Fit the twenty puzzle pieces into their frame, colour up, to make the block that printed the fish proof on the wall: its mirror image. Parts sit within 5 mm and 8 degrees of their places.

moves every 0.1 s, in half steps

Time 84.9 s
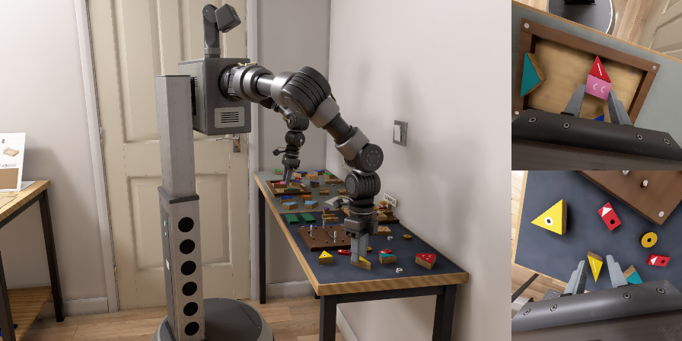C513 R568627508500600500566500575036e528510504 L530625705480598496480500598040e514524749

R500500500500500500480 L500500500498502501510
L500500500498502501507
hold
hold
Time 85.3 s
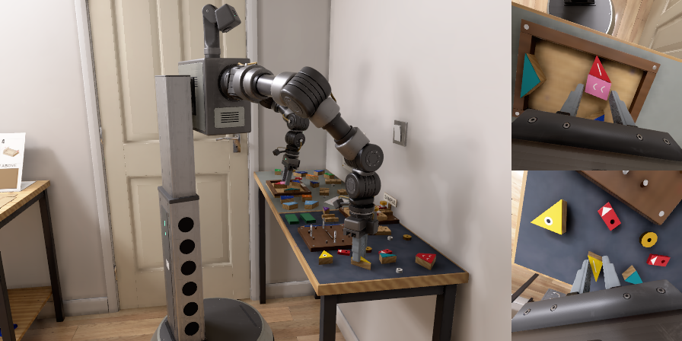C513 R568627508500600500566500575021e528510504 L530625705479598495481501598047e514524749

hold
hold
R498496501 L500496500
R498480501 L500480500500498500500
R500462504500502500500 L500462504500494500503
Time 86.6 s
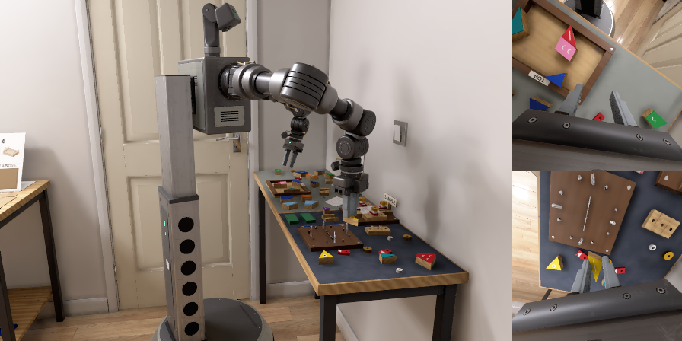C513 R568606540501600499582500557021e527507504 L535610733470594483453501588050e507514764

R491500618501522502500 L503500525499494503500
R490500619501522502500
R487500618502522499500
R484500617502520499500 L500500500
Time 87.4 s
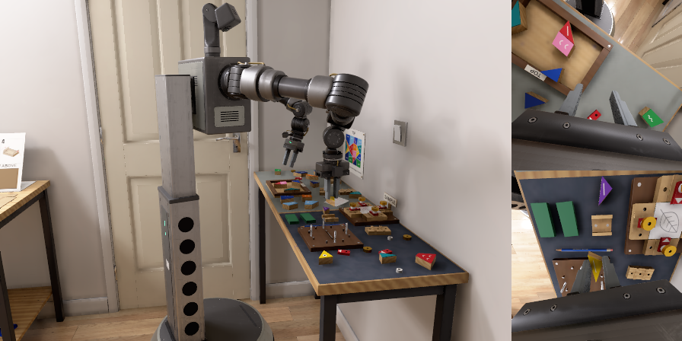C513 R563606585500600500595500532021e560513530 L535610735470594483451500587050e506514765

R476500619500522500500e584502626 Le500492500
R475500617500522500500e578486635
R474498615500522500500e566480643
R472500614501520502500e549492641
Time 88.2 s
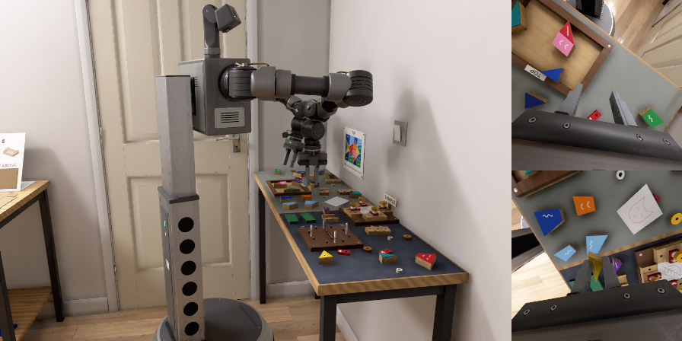C513 R551607635500600500600500501021e582511587 L535610735470594483452500587050e507513764

R464502612500520500500
R461504611500522500500
R461508611502522499500
R458512610503522501500
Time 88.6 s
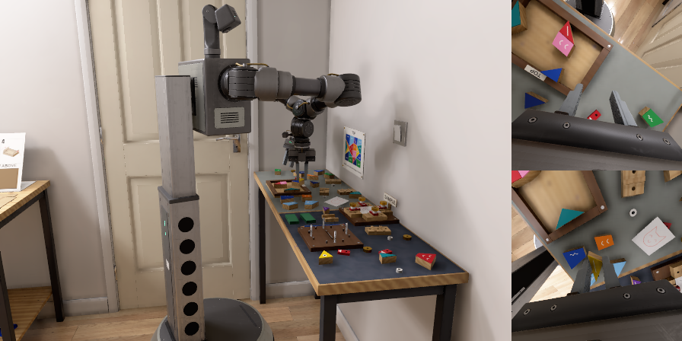C513 R543608657500600500599499486021e579513613 L535610735470594483451500587050e507513765

R459514607502520499500e463514605
R456518606500520500500
R460524595500518500500
R466530577500516500500
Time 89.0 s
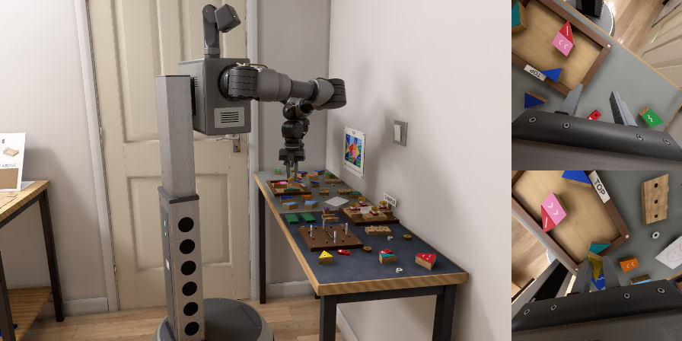C513 R535612678500600499596500473021e570517634 L535610735470594483451500587050e507513764

R478532551502512499500
R487530529502510499500
R495520512
hold
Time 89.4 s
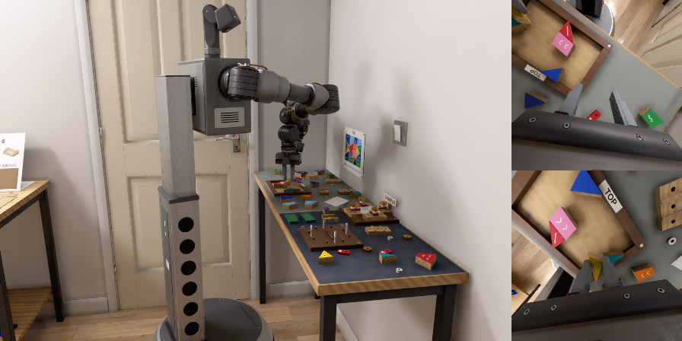C513 R532617684500600500594499467021e565522640 L535610735470594483451500587050e507513764

hold
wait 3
R498500496
hold
hold
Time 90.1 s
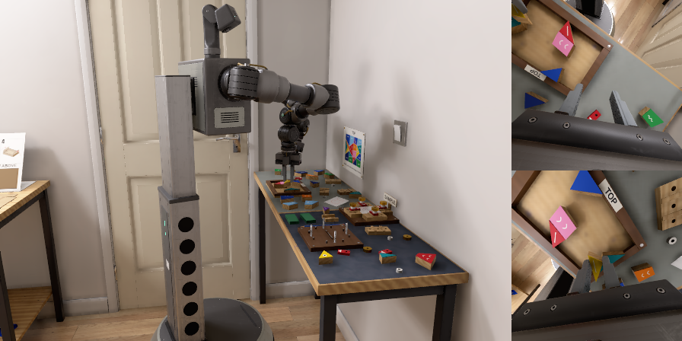C513 R532617683501600500595499467021e565523640 L535610735470594483451500587050e507513764

hold
R499502498
R499504498501500502500
R499512498
R500520500
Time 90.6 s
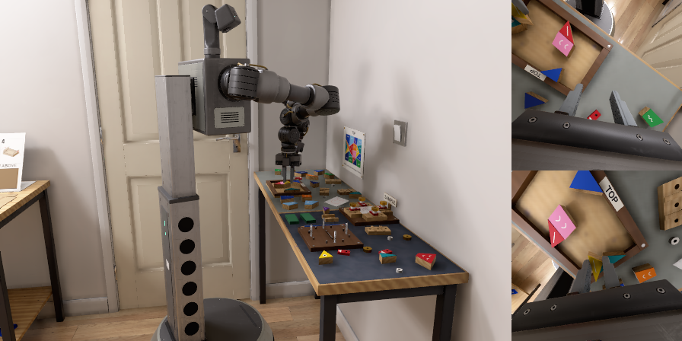C513 R532619683500600500595500468021e565524640 L535610735470594483451500587050e507513765

R500526500
R500524500
R501518497
R503510496
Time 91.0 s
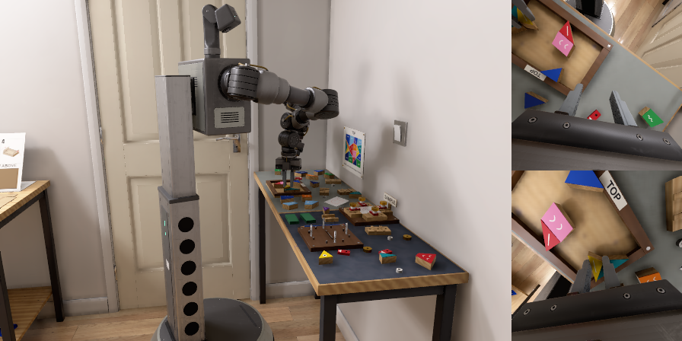C513 R532623683500600500595500467021e565527639 L535610735470594483451500587050e507513765

R503506496
R501502497500500500514
hold
hold
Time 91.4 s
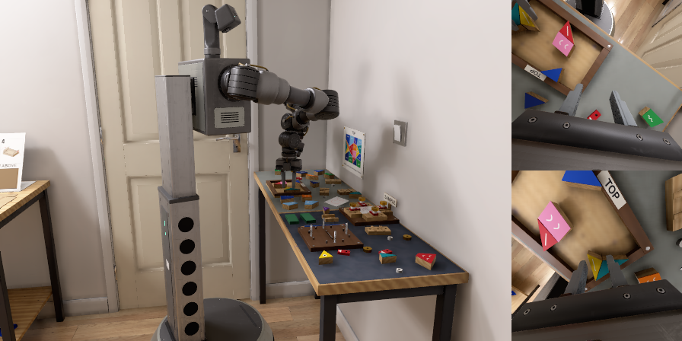C513 R533624682500600500595500467035e565528639 L535610735470594483451500587050e507513765

hold
R500498500 L501500497
R502484495500502500500 L502500486502502499500
R505468484500504500506e514472488 L504500471501504497500
R514460460500508500500e527466469 L506498453502508495500
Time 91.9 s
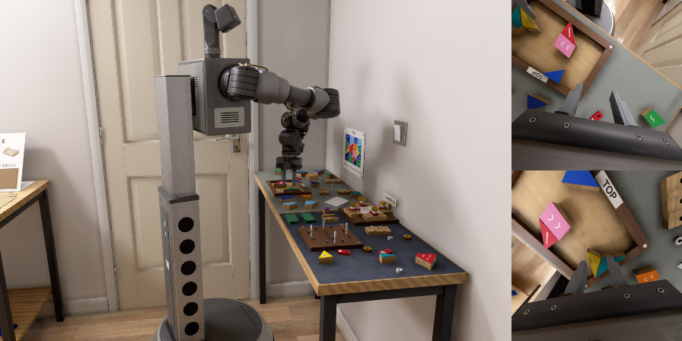C513 R533621681500600500594500466035e566525638 L535610732470594484453500588050e507513763

R521462434500512500500e536470447 L507498438503510492500
R528470412500516500500e544478422 L509500424505512491500
R533476399500516500500e544482409 L512500416505512491500
R536482393500516500500e543484396 L513500413505514491500
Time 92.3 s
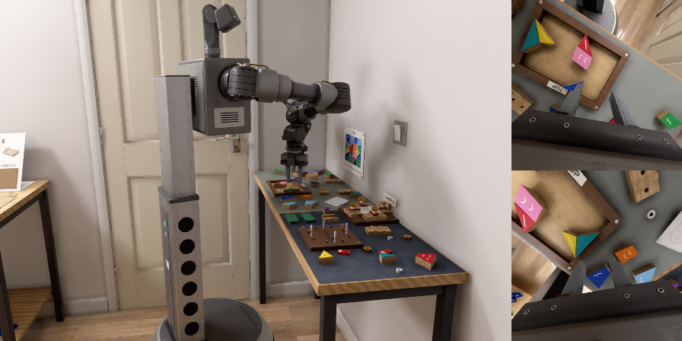C513 R538614665500600500590500457041e574520624 L537610718475596488460500592050e512514757

R535486391500516500500e535486394 L511500414504514489500
R534490392498518501500 L511502414504514489500
R533490395498518501500 L509502415504514489500
R535492394498516501500 L512502416504514489500
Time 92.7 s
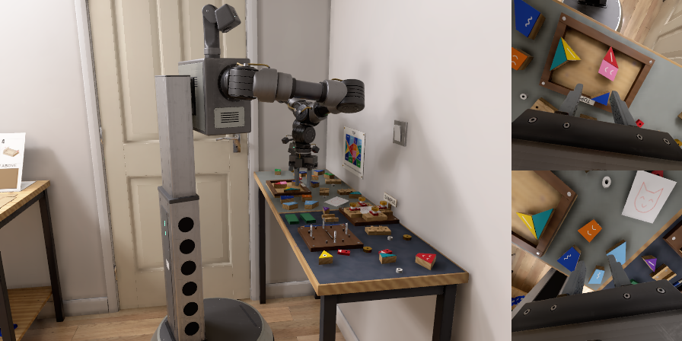C513 R545612643500600500584500446041e580518601 L540611701481598493469500595050e518514746

R535494391500516500500 L511502414504514489500
R535496391500516500500e497484372 L511504414504512489500
R535496394500516500500 L511506414502514490500
R534498392500518500500 L511510414502514490500
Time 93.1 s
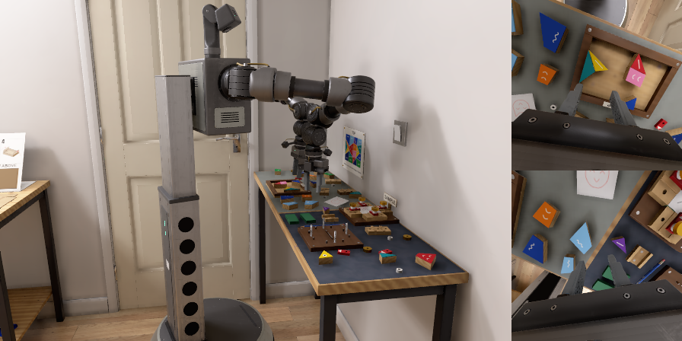C513 R552611621500600500578501437041e580515574 L542612683487599497478500598050e523515731

R533498395500518500500 L510512417502514490500
R534498392497516499500 L510516417501514488500
R534498392497516499500 L511520419501514488500
R535500394500516500500 L509526428501512488500
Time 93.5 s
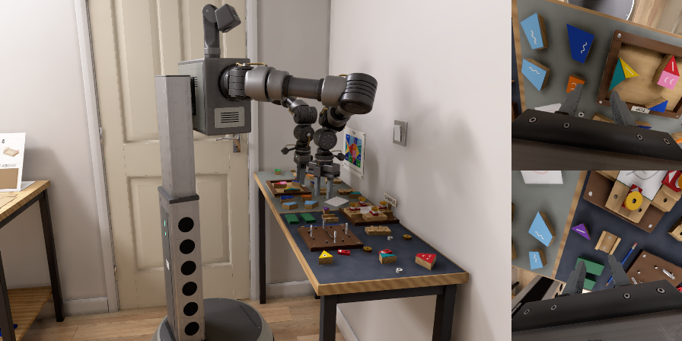C513 R559610600500600500570500428041e572513547 L544615666494600499488500599050e525518716

R536500393500518500500e432486384 L507532441502510490500
R535500394500518500500e431484400 L505532464501508493500
R535500394499516498500e430484412 L502526481500506496500
R535500394500516500500 L501516497
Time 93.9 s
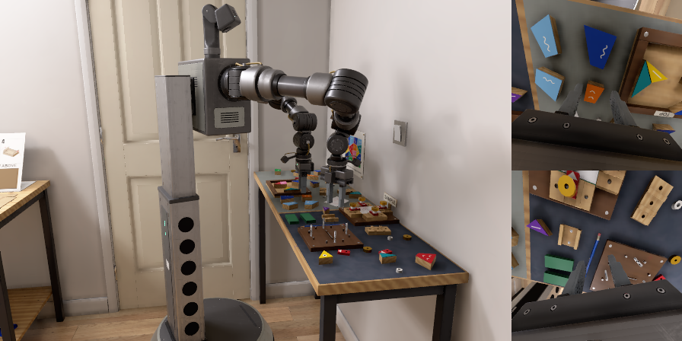C513 R566611577500600501561501420041e557510526 L545621658499600501494499600050e525523706

R535498396498516501500 L500504500
R535500394498518501500
R535500394499518498500
R535500394499518498500 L500500500
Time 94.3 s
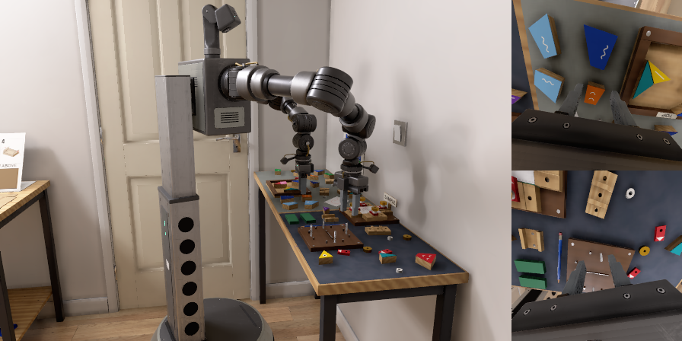C513 R573611556499600500551501414041e543509513 L545622658500600500494500600050e525523706

R534500392499516498500
R534504392500516500500
R535508394500518500500
R535514396498518501500
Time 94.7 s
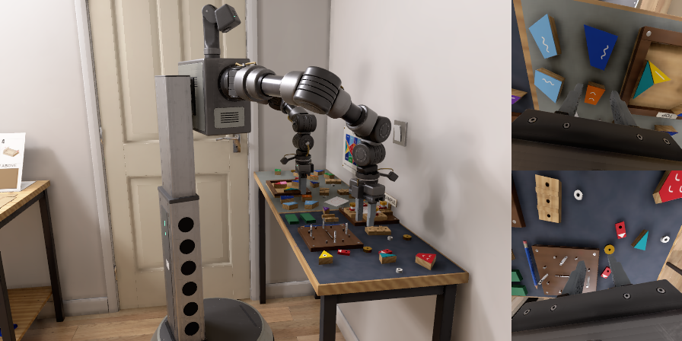C513 R580611534500600501540501408041e536509508 L545622657500600500494500600050e525523706

R535520398497516499500
R530530412499514498500
R524538426499514498500
R515540454498510501500
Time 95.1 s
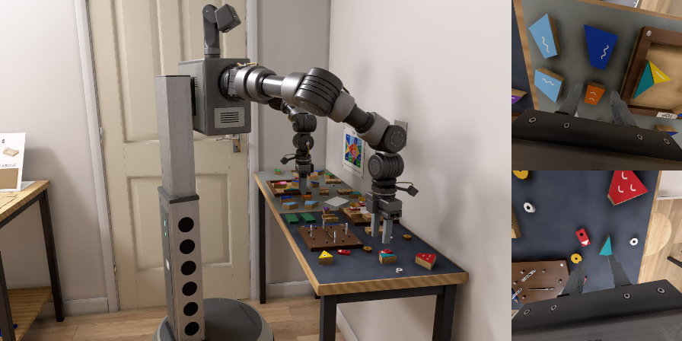C513 R586617515500600501530501405041e537510509 L545622657500600500494500600050e525523706

R507534479498506501500
R502522495499504498500
hold
hold
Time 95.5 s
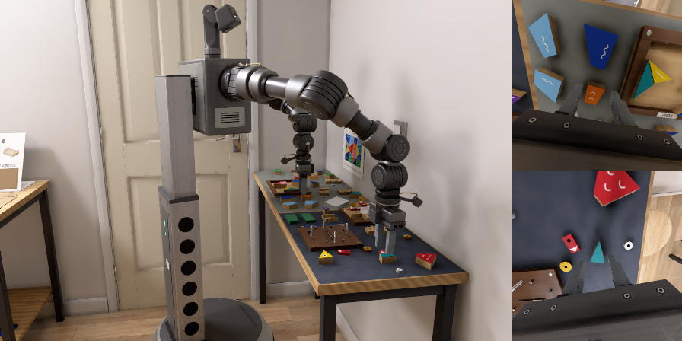C513 R587622512500600500526500404041e540512511 L545622658500600500494500600050e525523706

hold
hold
hold
hold
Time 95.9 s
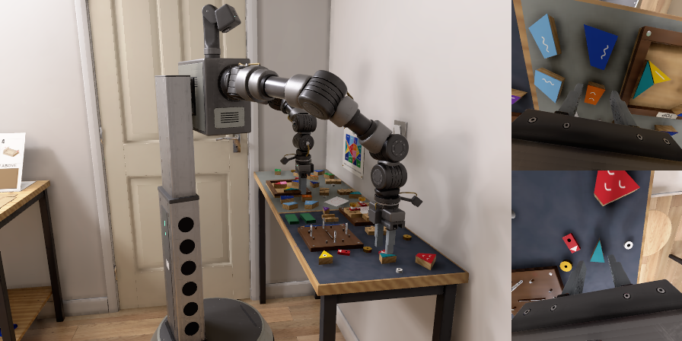C513 R587622512500600500526500404041e540512511 L545622657500600500494500600050e525523706

R501498502
hold
R501500502
hold
hold
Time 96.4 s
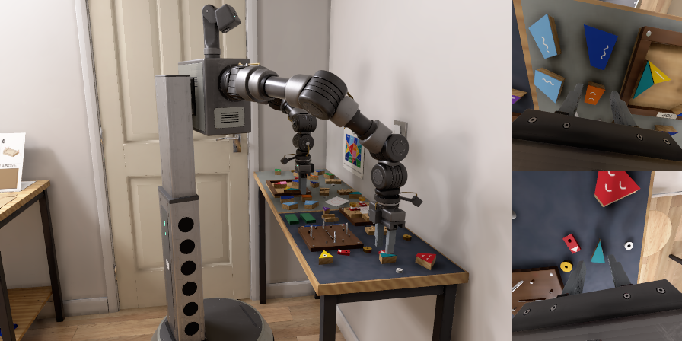C513 R587622512500600500526500404041e540512511 L545622657500600500494500600050e525523706

hold
L500506500
L498512501e496516502
L498518501e495524503
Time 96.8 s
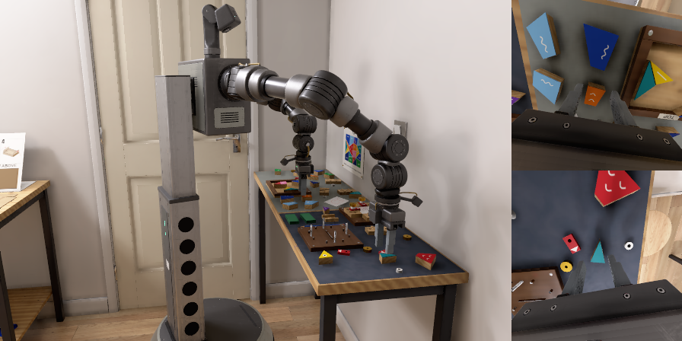C513 R587622512500600500526500404041e540512511 L545623658500600500495500600050e524524706

L498520501e494528501
L500518500e494524501
L500514500e494522501
L500508500
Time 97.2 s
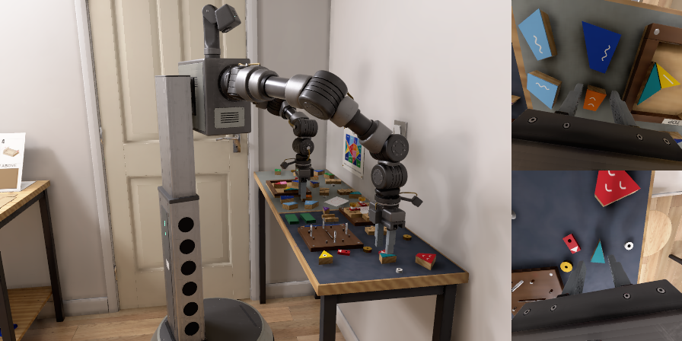C513 R587622512500600500526500404041e540512511 L545627657500600500495500600050e523529706

hold
hold
L500500500499500498480
hold
L499500503
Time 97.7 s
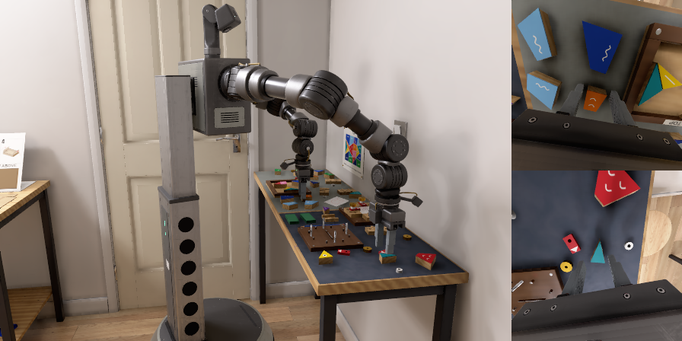C513 R587622512500600500526500404041e540512511 L545627657500600500495500600041e523530706

hold
hold
L500500500
L500496500500500500495
L500482500
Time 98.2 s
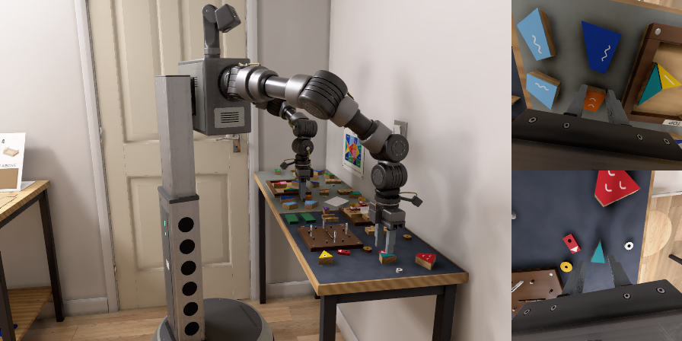C513 R587622512500600500526500404041e540512511 L545627657500600500495500600035e523530707

L499468503500498500500
L499464507500488500500
L496468511500476500500
L496472515500466500500
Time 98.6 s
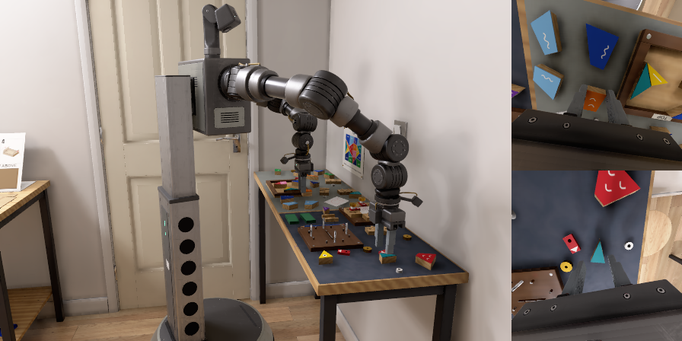C513 R587622512500600500526500404041e540512511 L545620659501600500486500599035e524526710

L495474522500462500500
L494476529500462500500e502484530
L494480532499462503500e503474532
L492484533499462503500e501478533
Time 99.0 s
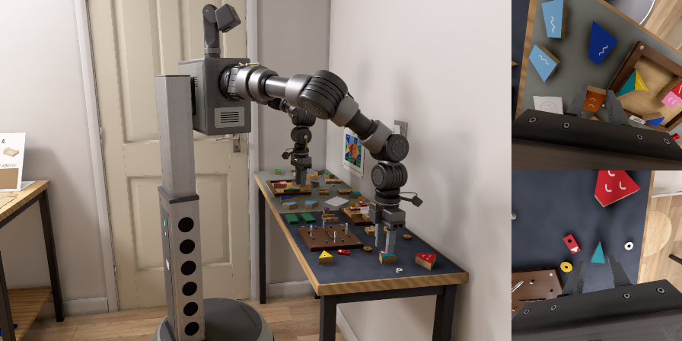C513 R587622512500600500526500404041e540512511 L544615664501600500461500592035e524523716

L493488535500460500500e499484534
L494492537500460500500e499482534
L493494539500460500500e497486535
L491496536500462500500e494498537
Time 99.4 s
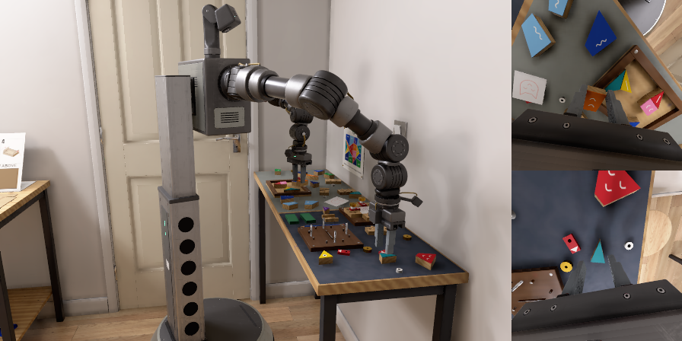C513 R587622512500600500526500404041e540512511 L543614671500600500436500577035e524520723

L494496537500462500500e494492534
L494500537500462500500e495486531
L494498537500462500500e494490532
L491500536500462500500e491500536
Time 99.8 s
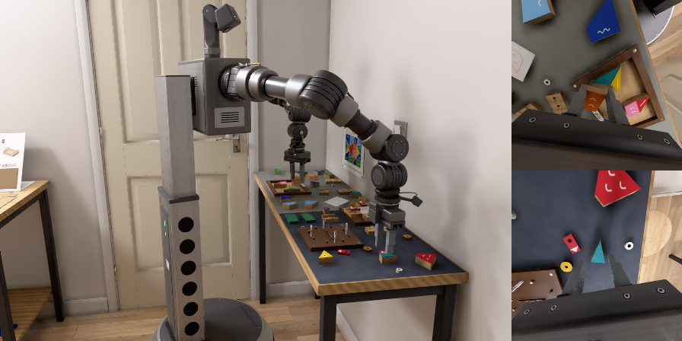C513 R587622512500600500527500404041e540512511 L541613678500600500418500557035e523518730

L492500538500460500500
L492500538500460500500
L494500537500460500500
L492500538500462500500e489496532
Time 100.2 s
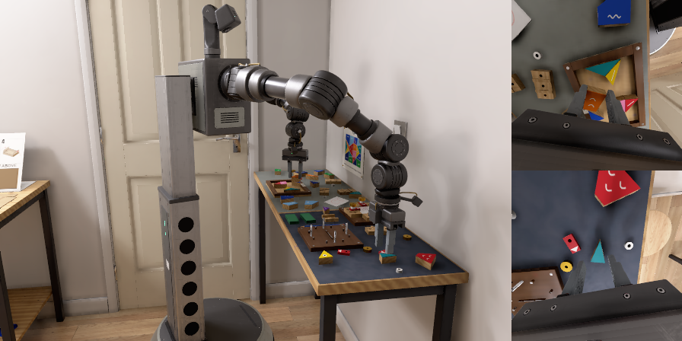C513 R587622512500600500527500404041e540512511 L540613685501600500406501535035e520520737

L492500538500462500500e492482529
L494500537500462500500e489486532
L494504537498462501500e488500530
L494506537500462500500
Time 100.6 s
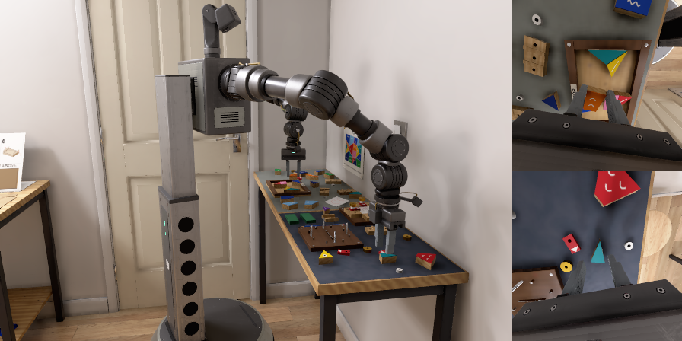C513 R587622512500600500526500404041e540512511 L538614693500600500400500505035e518518744

L494506537500462500500
L494508532500466500500
L494512525500470500500
L496514515500476500500
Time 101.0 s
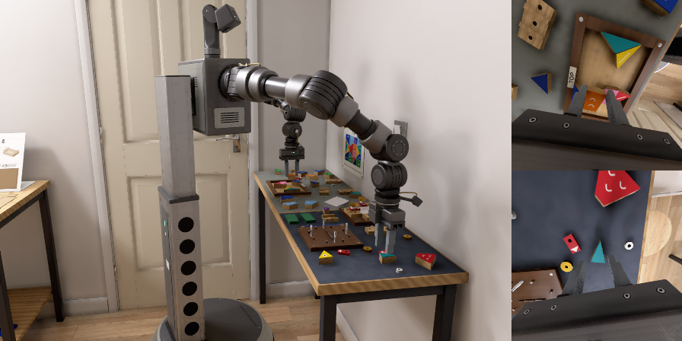C513 R587622512500600500526500404041e540512511 L537615700500600500402500481035e515520750

L497512508500482500500
hold
hold
hold
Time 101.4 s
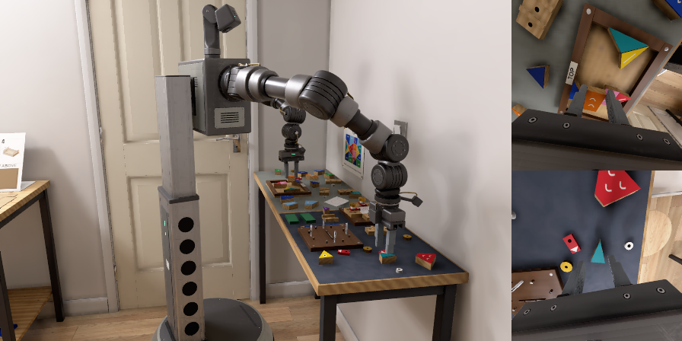C513 R587622512500600500526500404041e540512511 L537617701500600500404500473035e514522750

L500504500
L502508499500502500500
R498504501 L502516499
R497508499 L500520500
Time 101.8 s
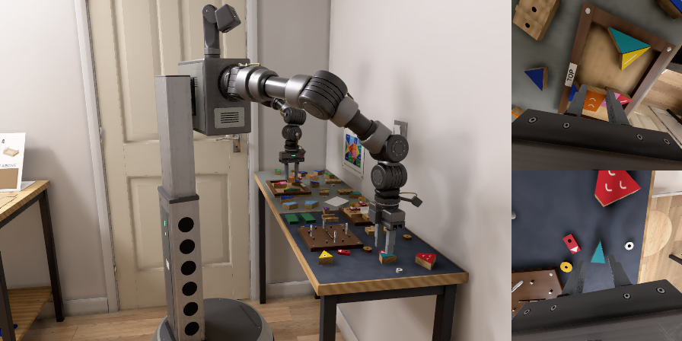C513 R587623512500600500527500404041e540512511 L537619701500600500404500474035e514523750

R497514499 L500524500
R497518499 L500522500
R498520501 L496518502
R498518501 L495512503
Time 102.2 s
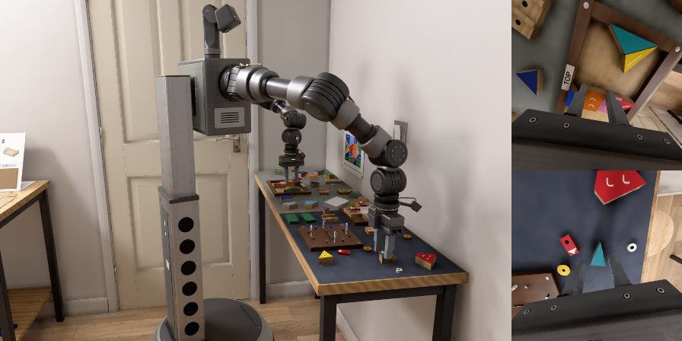C513 R587626512500600500526500404041e541513512 L537623701500600500404500474035e514526749

R500512500
hold
L498500501
hold
R500500500500500500480 L498500501500500500514
